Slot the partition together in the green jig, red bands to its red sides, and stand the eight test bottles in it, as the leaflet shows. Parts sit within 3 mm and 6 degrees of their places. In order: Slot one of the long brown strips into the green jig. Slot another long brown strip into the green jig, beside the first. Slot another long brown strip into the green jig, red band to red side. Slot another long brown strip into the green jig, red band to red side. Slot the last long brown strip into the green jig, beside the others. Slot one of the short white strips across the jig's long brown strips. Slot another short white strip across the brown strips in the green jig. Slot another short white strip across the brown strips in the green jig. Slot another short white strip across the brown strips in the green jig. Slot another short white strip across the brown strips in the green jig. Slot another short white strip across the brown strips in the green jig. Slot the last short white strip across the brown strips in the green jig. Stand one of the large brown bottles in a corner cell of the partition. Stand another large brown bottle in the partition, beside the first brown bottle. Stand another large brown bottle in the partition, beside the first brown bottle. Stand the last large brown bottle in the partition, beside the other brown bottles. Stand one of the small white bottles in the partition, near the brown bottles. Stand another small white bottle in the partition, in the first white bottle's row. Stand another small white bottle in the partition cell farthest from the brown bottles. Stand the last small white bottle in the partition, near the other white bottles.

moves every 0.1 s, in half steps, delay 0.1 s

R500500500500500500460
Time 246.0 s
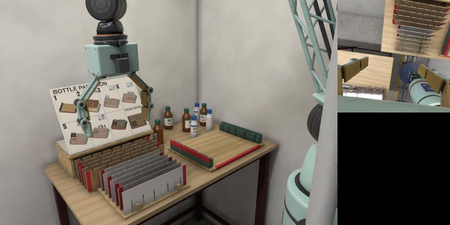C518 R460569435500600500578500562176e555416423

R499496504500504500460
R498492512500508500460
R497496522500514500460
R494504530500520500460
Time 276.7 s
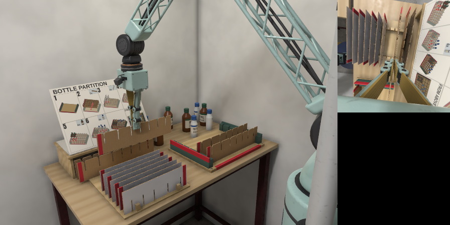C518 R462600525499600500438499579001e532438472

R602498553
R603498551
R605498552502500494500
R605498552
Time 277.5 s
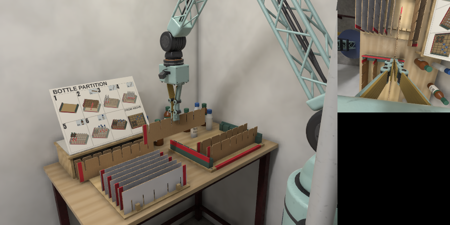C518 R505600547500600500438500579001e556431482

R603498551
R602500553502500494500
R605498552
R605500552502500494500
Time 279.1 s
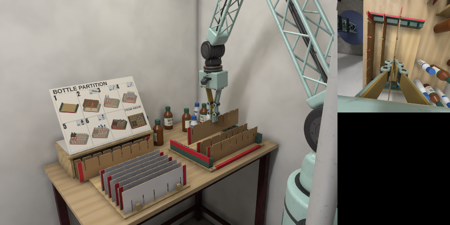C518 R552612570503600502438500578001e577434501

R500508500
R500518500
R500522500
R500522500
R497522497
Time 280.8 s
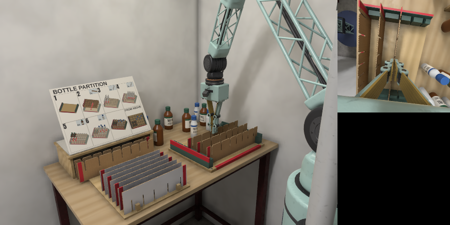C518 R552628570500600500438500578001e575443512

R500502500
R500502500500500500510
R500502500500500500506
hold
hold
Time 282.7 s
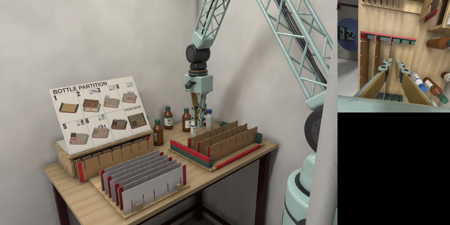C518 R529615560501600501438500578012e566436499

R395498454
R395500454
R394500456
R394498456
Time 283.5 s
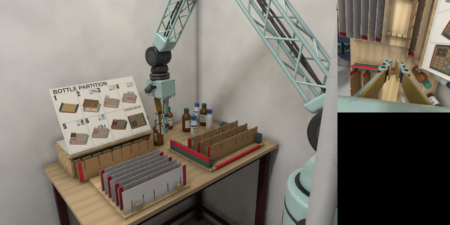C518 R485614542502600501439500579012e541440487

R396498457
R397500455
R395500454
R395500454
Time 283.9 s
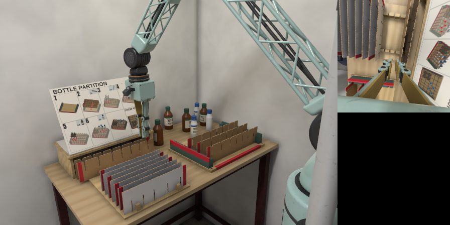C518 R464614532502600501439501579012e529445482

R396502457
R400508458
R415518465
R435530474
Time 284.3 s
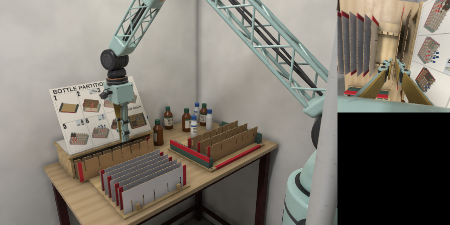C518 R442614523502600501439501579012e517451476

R465534486
R489532496
R501520503
R501510503
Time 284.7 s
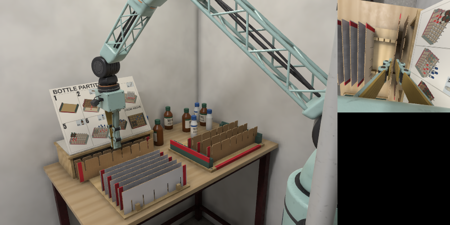C518 R436621521501600500439501579012e510457476

hold
R500500500
hold
hold
R500512500
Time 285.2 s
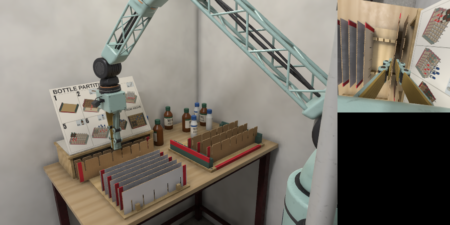C518 R436621521500600500439500579012e510457476

R500522500
R500530500
R502528501
R502524501
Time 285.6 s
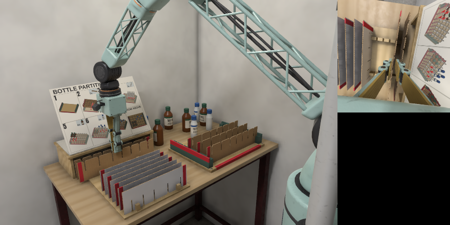C518 R436626521500600500439500579012e509459477

R500520500
R500510500
R500504500
hold
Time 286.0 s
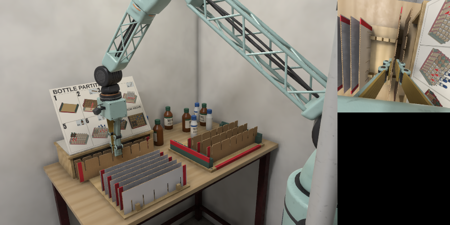C518 R436629521500600500439500579012e507461478

R500500500500500500488
hold
hold
hold
hold
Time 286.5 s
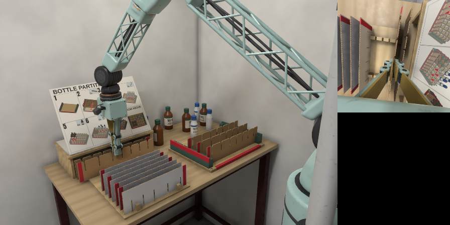C518 R436629521500600500439500579002e507461478

hold
R500486500
R500474500
R500466500
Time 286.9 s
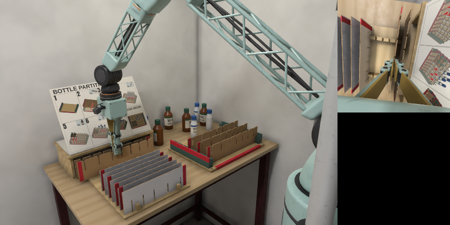C518 R436628521500600500439500579001e507460478

R500466500
R500454500
R500436500
R500424500
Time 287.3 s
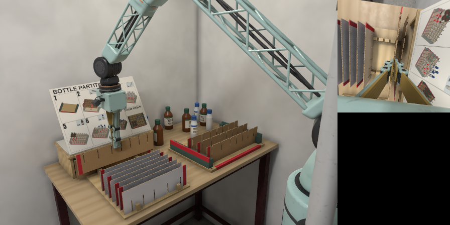C518 R436619521500600500439500579001e511456476

R502422501
R516434510
R535452520
R566472537
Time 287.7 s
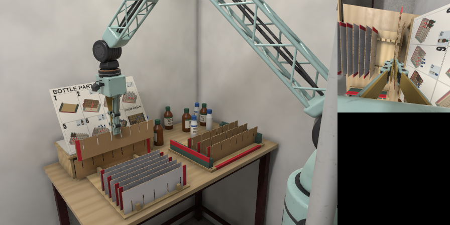C518 R438604522500600501438499579001e518448473

R587482548
R600490554
R602496555501500496500
R602498555
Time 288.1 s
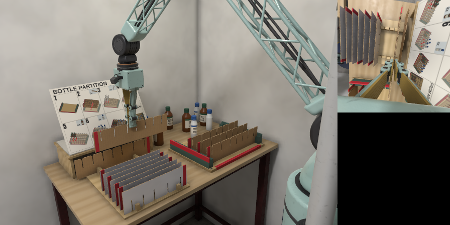C518 R456600532499600500439499579001e529442476

R600498554
R600498554
R602498553502500494500
R602498555
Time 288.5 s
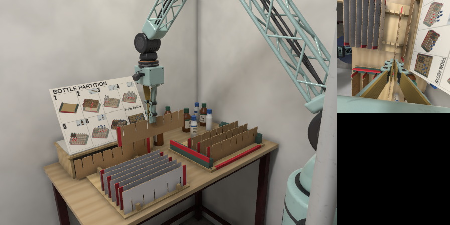C518 R478600543499600500438499579001e541437481

R602498555
R601500557
R602500555502500494500
R602498555
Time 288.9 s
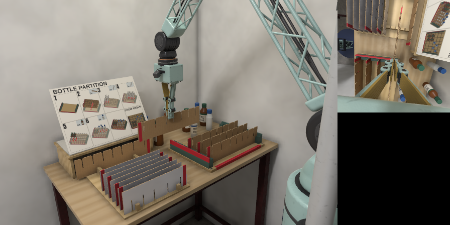C518 R499600555500600501438500579001e552435487

R602498555
R602498555
R600498554504498495500
R601500557
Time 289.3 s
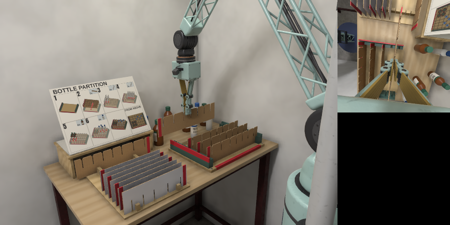C518 R521599566501600501438500579001e563433492

R597504556
R590514551
R575524542
R546538526
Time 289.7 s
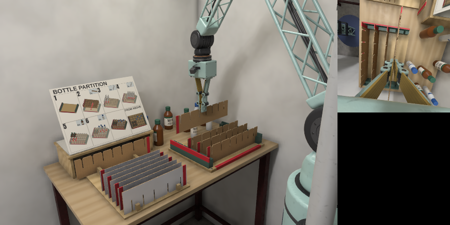C518 R540601577501600501438500578001e573433498

R518548510
R501548503504500495500
R500540500
R500522500
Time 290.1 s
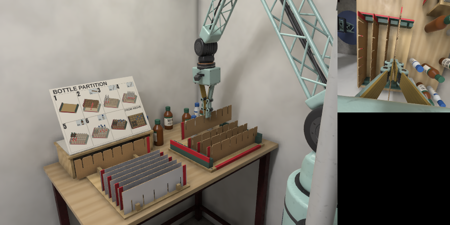C518 R545610579504600502438501578001e574437504

hold
R498502499
hold
hold
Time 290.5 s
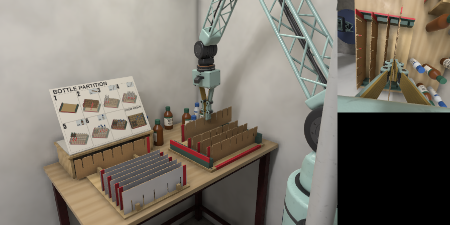C518 R545612579504600503438500578001e573438506

hold
R500508500
R500516500
R500522500
R500522500
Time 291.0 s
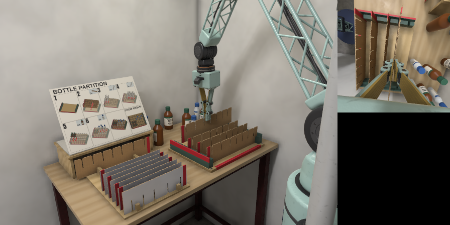C518 R545614579504600503438500578001e572439507

R498520499
R495520496
R497522497
R499524497
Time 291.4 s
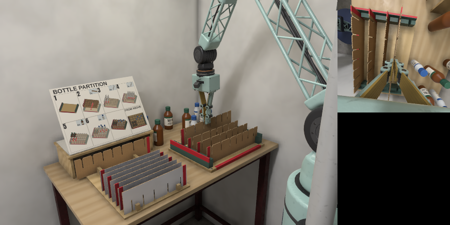C518 R544618579504600502438500578001e571442509

R502528501499500502500
R502528501499500504500
R503528503496500505500
R503524503496500505500
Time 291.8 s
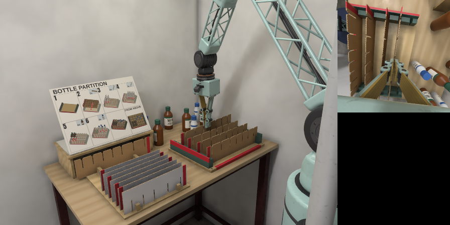C518 R544624579503600502438500578001e570444512

R503520503
R502512501499500502500
hold
R500502500
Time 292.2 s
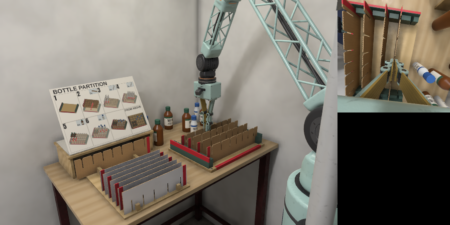C518 R545628579500600500438500578001e571447516

hold
hold
R500500500
hold
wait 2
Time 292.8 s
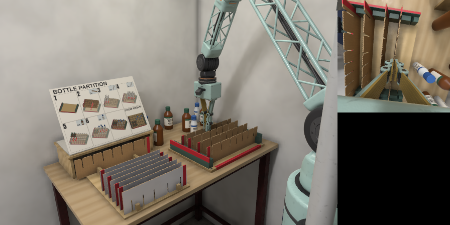C518 R545628579500600500438500578001e571447516

R500500500500500500510
R500500500500500500506
hold
hold
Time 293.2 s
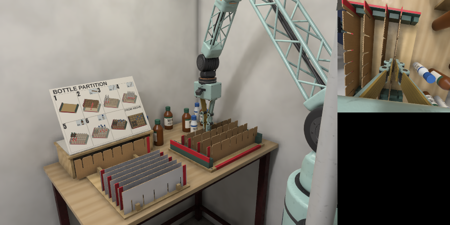C518 R545628579500600500438500578014e571447516

hold
hold
hold
hold
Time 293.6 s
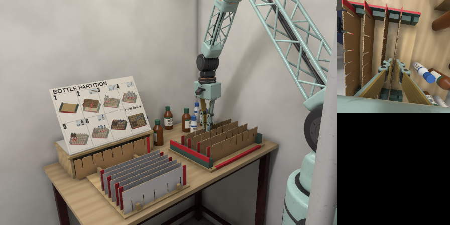C518 R545628579500600500438500578012e571447516

hold
R500482500
R498464499500500500497
R493450496
R482452492
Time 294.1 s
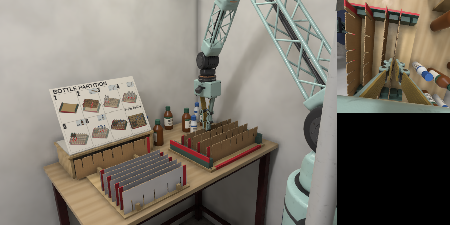C518 R545624579500600500438500578008e572445514

R456462481
R429474468
R408488459
R401492454
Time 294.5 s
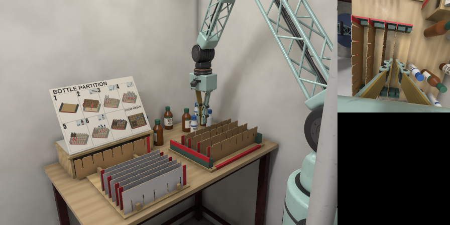C518 R536616575500600501438499578008e569441507

R399496454
R399498454
R401500454
R401498454
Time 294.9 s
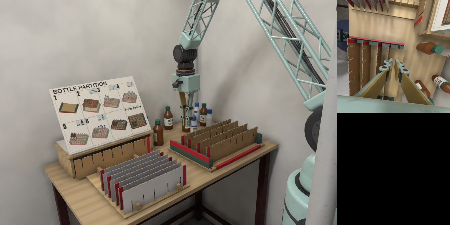C518 R515615566501600501438500578008e556441500

R399498454
R399498454499502504500
R399500454
R401500454
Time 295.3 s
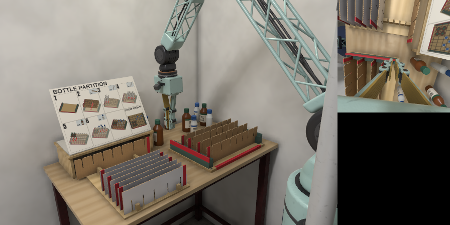C518 R494614556502600501438500579008e545443495

R399498454
R399498454
R399500454
R401500454
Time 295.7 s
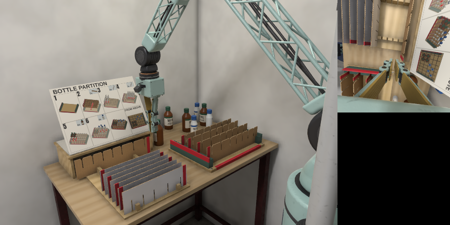C518 R473614547502600501438500579008e533446489

R401498456
R401498454
R401504454
R405508456
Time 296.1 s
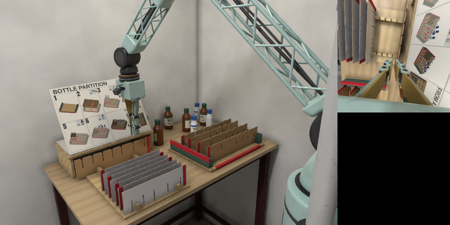C518 R452613537502600501438500579008e522451483

R421520465
R441528474499500504500
R468534487
R491532497
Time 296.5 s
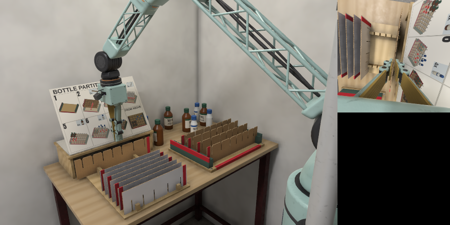C518 R436617529502600501439501579008e511458480

R501520503
hold
R500500500
hold
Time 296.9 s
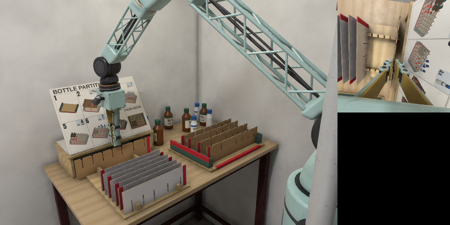C518 R434621529500600500438500579008e510460481

hold
R502508501
R502516501
R500522500
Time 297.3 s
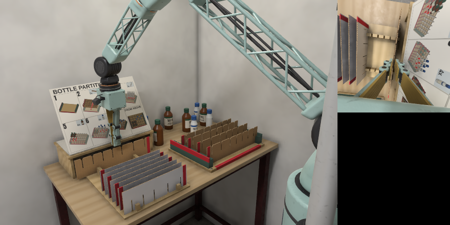C518 R434622529500600500438500579008e510460481

R500518500
R501514498
R501512498
R500512500
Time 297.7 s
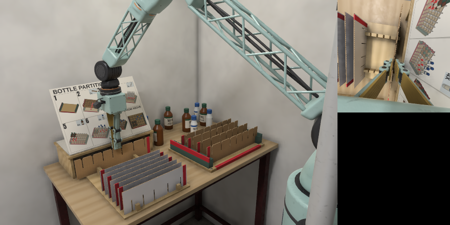C518 R434626529500600500438500579008e508462482

R500512500
hold
R500502500502500501500
hold
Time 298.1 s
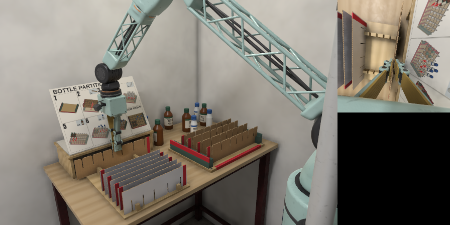C518 R434628529500600500438500579008e507463482

R500500500500500500492
hold
hold
hold
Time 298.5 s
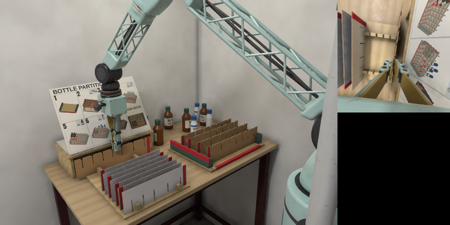C518 R434628529500600501439499579002e507463482

hold
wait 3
R500490500
R500480500
R500474500
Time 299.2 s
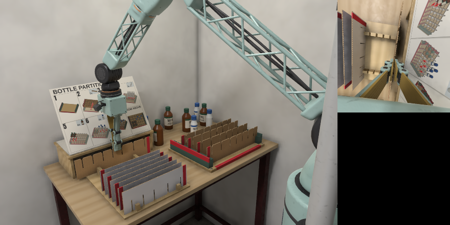C518 R434627529500600501439499579001e508462482

R500472500
R500468500
R500458500
R500438500
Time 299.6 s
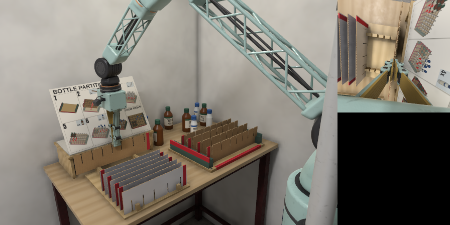C518 R434621529500600501439499579001e510459480

R500414500
R501396498
R500396500
R500406500
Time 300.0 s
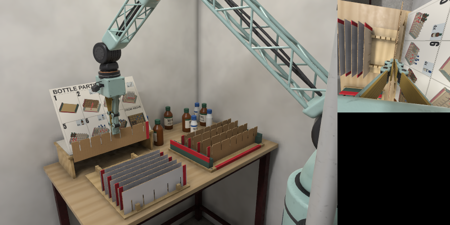C518 R435605529499600501439498579001e516451476

R504422499498504499500
R524440497498516499500
R549448493499530497500
R577456492501544498500
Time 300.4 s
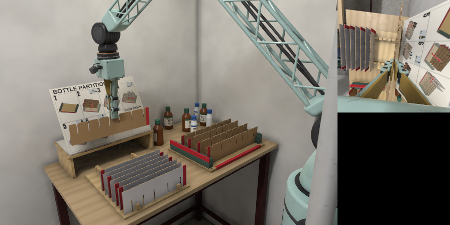C518 R436587528499600501442499582001e523444472

R594460491501556498500
R599466495498562499500
R597472499497562497500
R594478504497562495500
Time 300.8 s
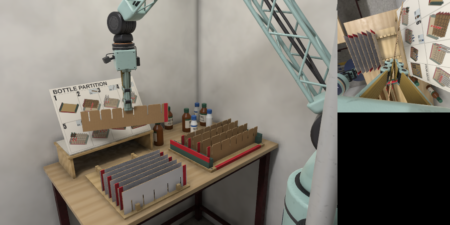C518 R454579527498600502477498597001e538433467

R590480507497562495500
R589482513499562496500
R587486518499564496500
R583490522499564496500
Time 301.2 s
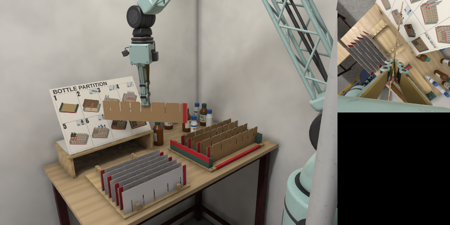C518 R474574528499600502522499597001e551425465

R582492525499562496500
R580492531499562496500
R576494536501562496500
R573498541501562496500
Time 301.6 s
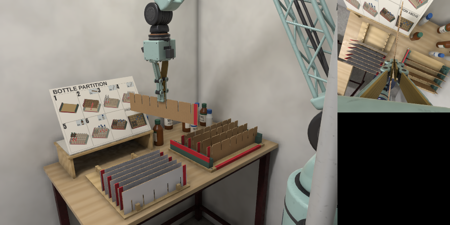C518 R491572533500600501564499577001e561421464

R572500543501564496500
R568504550501564498500
R564506553503562499500
R563508559503562497500
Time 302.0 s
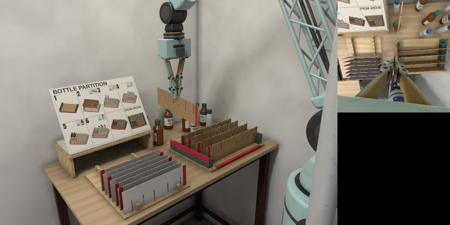C518 R506572542500600501591500540001e568420467

R561510563503562497500
R557512568503562497500
R554514571503562497500
R552516577505562497500
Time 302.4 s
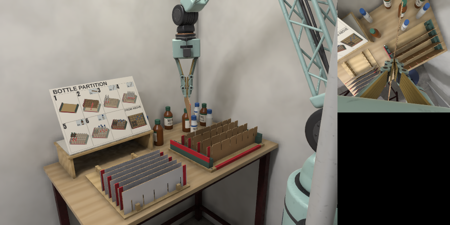C518 R519574555501600500600499496001e572422474

R551520580505562497500
R547524585505562497500
R544528589505562497500
R538536589507558498500
